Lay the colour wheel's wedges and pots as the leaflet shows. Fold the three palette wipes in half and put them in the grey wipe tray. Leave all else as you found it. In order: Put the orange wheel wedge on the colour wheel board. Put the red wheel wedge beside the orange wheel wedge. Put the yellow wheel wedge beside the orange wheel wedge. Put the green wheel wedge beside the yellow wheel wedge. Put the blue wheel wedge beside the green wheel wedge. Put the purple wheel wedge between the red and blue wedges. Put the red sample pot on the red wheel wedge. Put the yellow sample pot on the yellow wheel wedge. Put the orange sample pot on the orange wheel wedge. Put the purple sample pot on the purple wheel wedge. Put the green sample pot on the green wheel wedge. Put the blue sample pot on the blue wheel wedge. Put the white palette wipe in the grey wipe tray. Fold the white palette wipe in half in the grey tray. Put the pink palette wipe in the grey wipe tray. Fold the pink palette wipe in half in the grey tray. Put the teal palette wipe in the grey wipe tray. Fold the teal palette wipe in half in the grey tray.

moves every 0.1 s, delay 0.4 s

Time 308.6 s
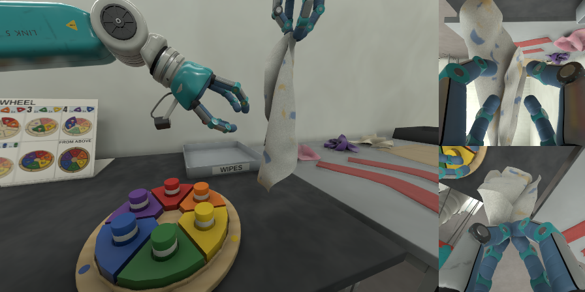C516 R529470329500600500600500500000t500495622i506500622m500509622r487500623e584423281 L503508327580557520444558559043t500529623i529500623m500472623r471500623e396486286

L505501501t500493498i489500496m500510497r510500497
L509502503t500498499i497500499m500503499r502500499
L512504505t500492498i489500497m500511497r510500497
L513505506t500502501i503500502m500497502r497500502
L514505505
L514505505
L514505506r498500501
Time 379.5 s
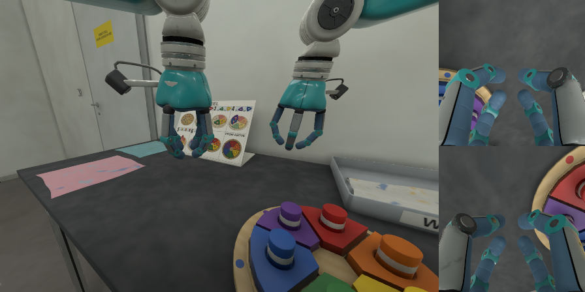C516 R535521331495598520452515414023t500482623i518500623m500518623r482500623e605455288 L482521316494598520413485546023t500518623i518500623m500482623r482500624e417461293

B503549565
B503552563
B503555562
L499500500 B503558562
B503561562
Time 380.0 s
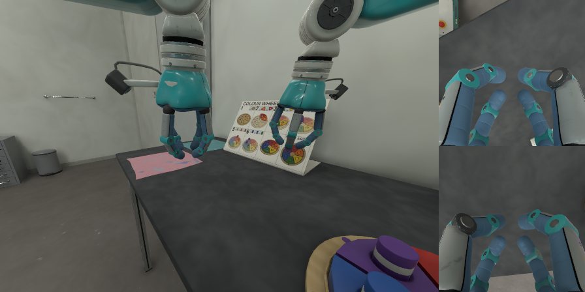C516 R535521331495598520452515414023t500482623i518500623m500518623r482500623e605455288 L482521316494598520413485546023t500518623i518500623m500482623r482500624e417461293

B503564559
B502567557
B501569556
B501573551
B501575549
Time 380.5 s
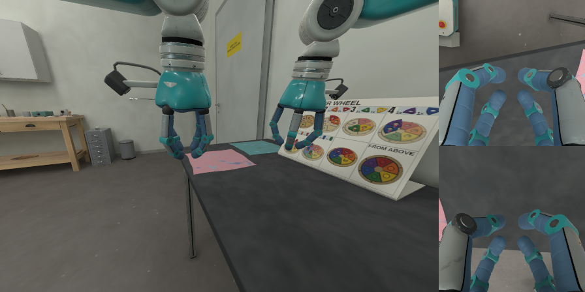C516 R535521331495598520452515414023t500482623i518500623m500518623r482500623e605455288 L482521315494598520413485546023t500518623i518500623m500482623r482500624e417461293

B500578546
B500580544
B500583539
B499585536
R500499499 B499588532
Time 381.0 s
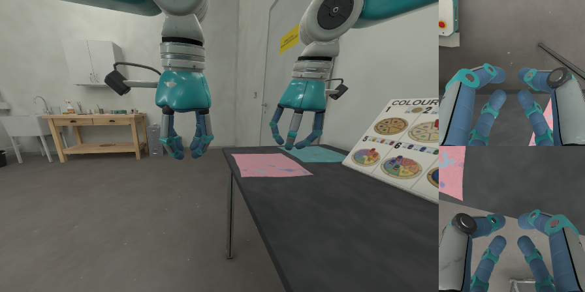C516 R535521331495598520452515414023t500482623i518500623m500518623r482500623e605455288 L482521315494598520413485546023t500518623i518500623m500482623r482500624e416461293

L500498499 B501590527
B502591535
B502590560
R495498500 L496499500500499500500 B505591560
R494500504 L494502504 B509590526
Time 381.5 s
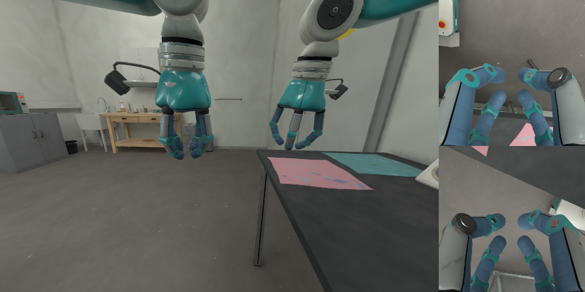C516 R535521331495598520452515414023t500482623i518500623m500518623r482500623e603454292 L482521315494598520413485546023t500518623i518500623m500482623r482500624e414461290

R506499499 L506498499 B510590505
B508592497
R498498497 L498498498 B506592494
B506593492
B505593494
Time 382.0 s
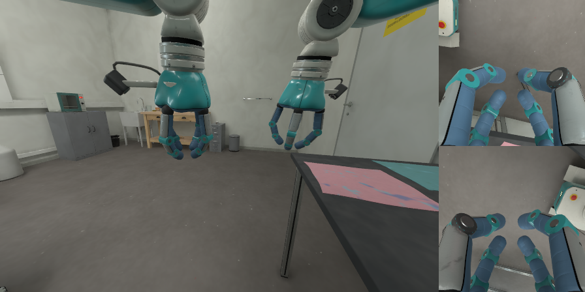C516 R535521331495598520452515414023t500482623i518500623m500518623r482500623e603454290 L482521315494598520412485546023t500518623i518500623m500482623r482500624e415461290

B506594485
R500498499 L500499499500501500500 B509594477
B515593471
B523593456
B530591441
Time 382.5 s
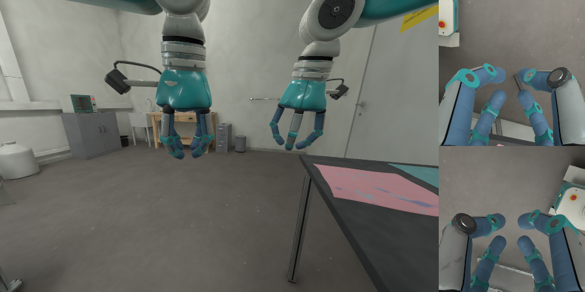C516 R535521331495598520452515414023t500482623i518500623m500518623r482500623e603454291 L482521315494598520412485546023t500518623i518500623m500482623r482500624e415461291

R502500500 B536589430
R502499499 B541586422
L501499501 B546583416
B552580408
B556577402
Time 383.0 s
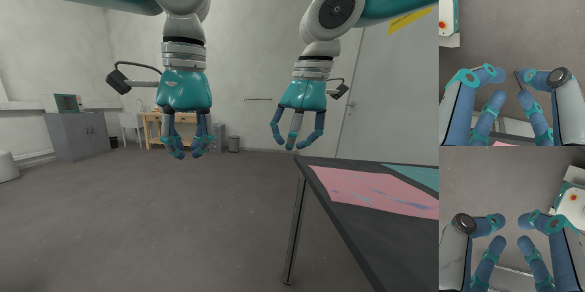C516 R535521331495598520452515414023t500482623i518500623m500518623r482500623e602454292 L482521315494598520413485547023t500518623i518500623m500482623r482500624e414461288

R501499500500501500500 L501499500 B560573397
B563568394
B566564391
R501500500 B567560389
R501499500 L501499500 B568556390
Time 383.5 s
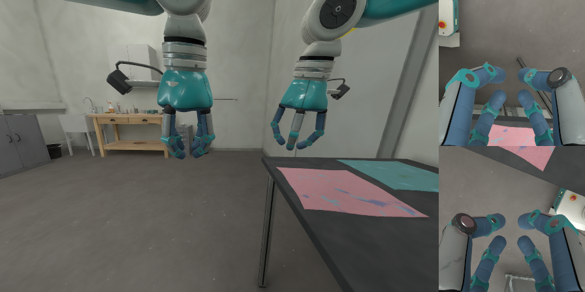C516 R536521331495598520452515414023t500482623i518500623m500518623r482500623e602455292 L483521316494598520413485547023t500518623i518500623m500482623r482500624e414461286

R501499500 B567552391
B565548392
R501499500 B561544394
B556540399
L501499499 B551536404
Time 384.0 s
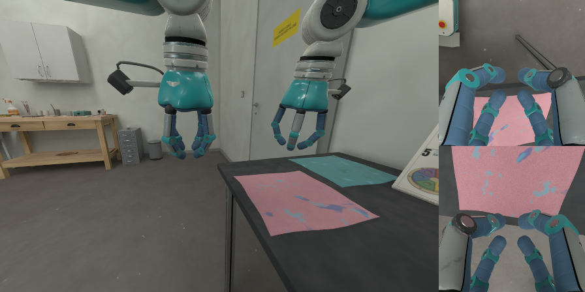C516 R536521331495598520451515414023t500482623i518500623m500518623r482500623e602455291 L483521316494598520413485547023t500518623i518500623m500482623r482500624e414461286

B547532410
B543529416
B538526423
B533523429
B527521438
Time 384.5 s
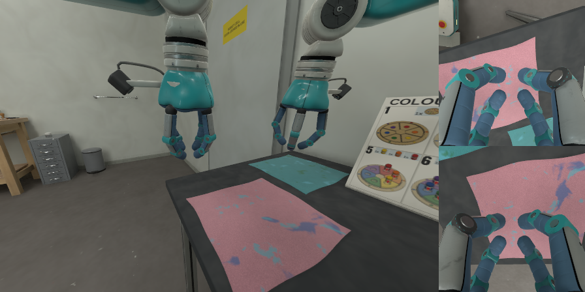C516 R536521331495598520451515414023t500482623i518500623m500518623r482500623e603454291 L483521316494598520413485547023t500518623i518500623m500482623r482500624e414461287

R500498499 B520519446
B513518455
B506517464
hold
R499499499500499500500 L500498498
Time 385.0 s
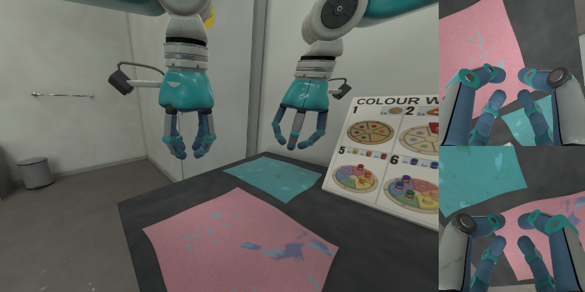C516 R536521331495598520451515414023t500482623i518500623m500518623r482500623e603454290 L483521315494598520413485547023t500518623i518500623m500482623r482500624e415461289

R498499500
hold
hold
hold
hold
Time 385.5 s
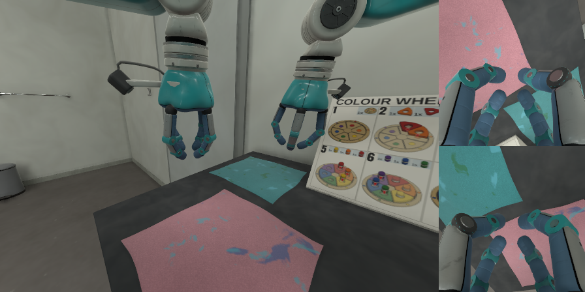C516 R536521331495598520452515414023t500482623i518500623m500518623r482500623e604455291 L483521315494598520413485547023t500518623i518500623m500482623r482500624e416461291

R499500497500502500500t500493500i507500500m500507500r493500500 L500500500t500507500i507500500m500493500r493500500 B500500500
R499501495500504500500t500485500i516500500m500516500r484500500 L500501500500501500500t500515500i515500500m500485500r485500500
R498502492499507501500t500477500i524500500m500523500r477500500 L498502501499501500500t500523500i523500500m500477500r477500500
R498503489499510501500t500474500i528500500m500527500r473500500 L498503501499502500500t500526500i527500500m500473500r473500500
R497505486499513501500t500473500i528500500m500528500r472500500 L498505502499502500500t500527500i529500500m500471500r471500500
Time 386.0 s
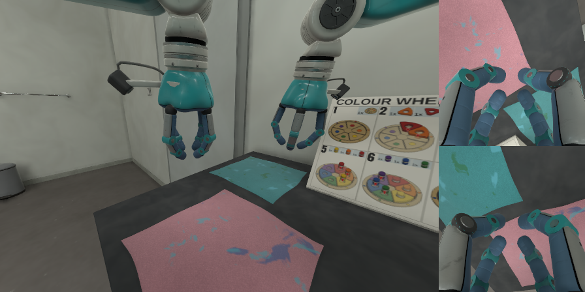C516 R536521331495598520452515414023t500482623i518500623m500518623r482500623e604455291 L483521315494598520413485547023t500518623i518500623m500482623r482500623e416461291

R495507484499515501500i520500500 L498507504498503500500r479500499
R495507483499516501500 L497508504498503499500
R495507481498517501500 L497508504498503499500
R495507481498517502500 L497507504498503500500
R495507482499517502500 L498507504498503500500
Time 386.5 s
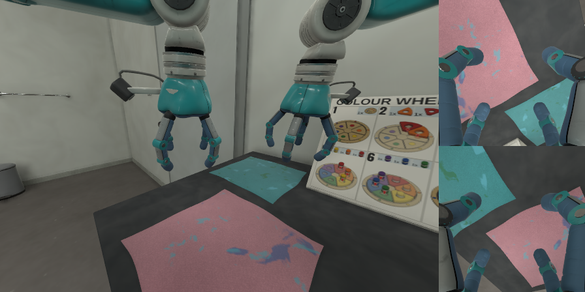C516 R535524326497598519437513423089t500448624i550500624m500550624r450500624e603455292 L482524317494598519414486549089t500552623i550500624m500450624r450500624e415462291

R496508482499517502500e493500503 L498508503499503500500
R495508481498517501500 L497508504499503500500
R495507481498518501500 L497508504498503499500
R495507482498518502500 L497507504498502499500
R495508482498517502500 L497507504498502500500
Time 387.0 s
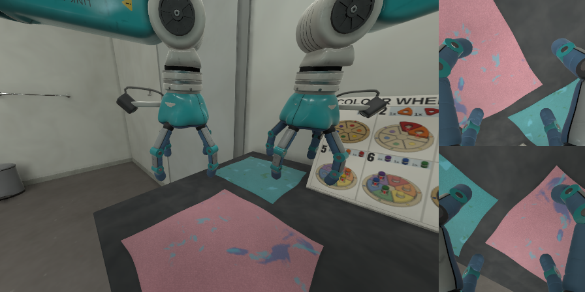C516 R532528316500599517416509446102t500442623i558500623m500558623r442500623e601456293 L481529319496599515417488555103t500558623i558500623m500442623r442500623e414466292

R495507482499517501500 L497507504498503500500
R496507482499517501500 L498508503498503500500
R496508481498518502500 L497508504499503499500
R496508482498517502500 L497508504499503499500
R495508482498517501500e492502504 L497507504498503500500
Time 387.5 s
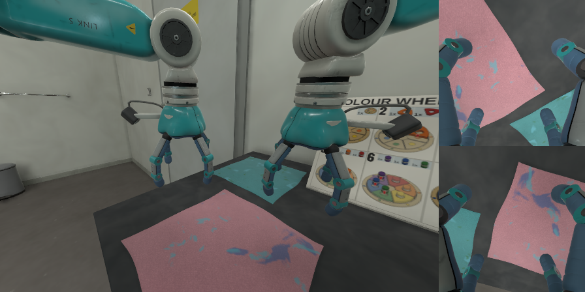C516 R530533307502599513403505476103t500442623i558500623m500558623r442500623e598457295 L479534322497599512420491559103t500558623i558500623m500442623r442500623e413470292

R495507482498517501500e491503504 L497507504498503500500
R495507482499518502500 L497508504498503500500
R495507481499518502500 L497507504498503500500
R496508481498517501500 L498508503498503500500
R496508482498517501500 L498507504499503499500
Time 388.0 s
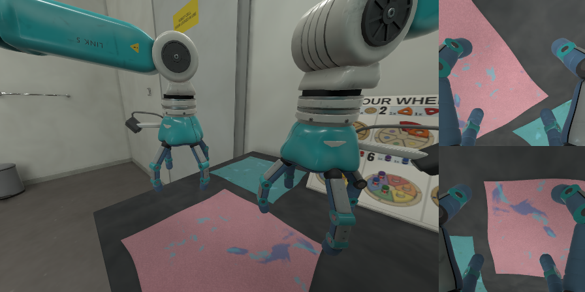C516 R527538297503600509400503508103t500442623i558500623m500558623r442500623e594459297 L477538324498600508423494564103t500558623i558500623m500442623r442500623e412473292

R496508482498517502500 L498508504499503499500
R495507482498517502500 L497508504498503500500
R495507482498517501500 L497507504498503500500
R496508482499517501500 L497507504498503500500
R496507483499516501500 L497507504498502500500
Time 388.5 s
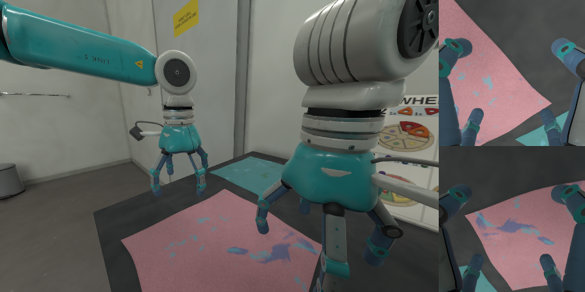C516 R525543288503600505408501539103t500442623i558500623m500558623r442500623e590463299 L476543327500600505427496568103t500558623i558500623m500442623r442500623e412476292

R497506485499514501500 L498506503499502500500
R497504488499511501500 L499504502499502500500
R498503491499508501500e497503502 L499502501
R499501494499506501500 L499501500500501500500
R499500497
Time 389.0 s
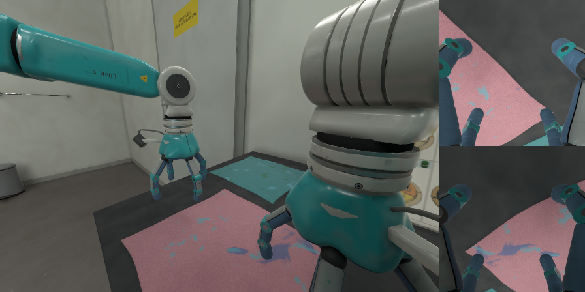C516 R523547278501600501424500565103t500442623i558500623m500558623r442500623e586469301 L474548329500600501431499572103t500558623i558500623m500442623r442500623e413480292

L500499500
R500499499
hold
hold
hold
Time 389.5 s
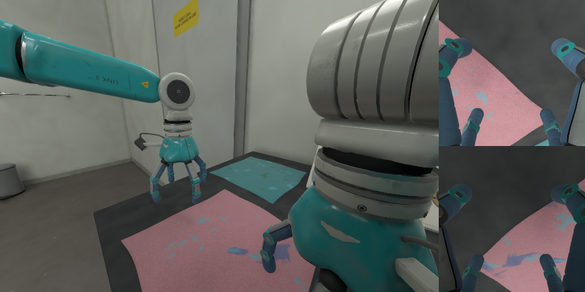C516 R522549275500600500432500574103t500442623i558500623m500558623r442500623e585471302 L474550330500600500432500573103t500558623i558500623m500442623r442500623e413481292

hold
R500499499500498500500 L500499499500502500500
R500500499500495500500 L500500499500505500500
R500501500500492500500 L500502499500508500500
R500502500500490500500 L500503499500510500500
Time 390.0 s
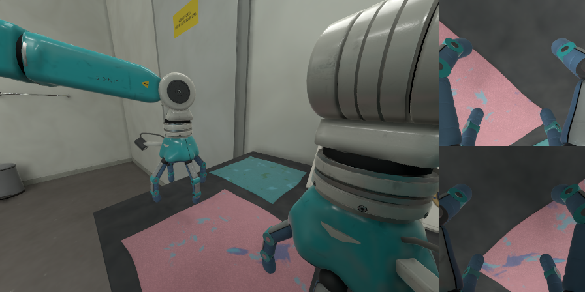C516 R522549275500600499432500573103t500442623i558500623m500558623r442500623e585471302 L474550330500600500432500573103t500558623i558500623m500442623r442500623e414481292

R500504500500487500500 L501503499500513500500
R500505499500484500500 L501504500500516500500
R501505500500482500500 L500505500500518500500
R501504500500481500500 L500505500500518500500
R500504500500481500500 L500505499500519500500
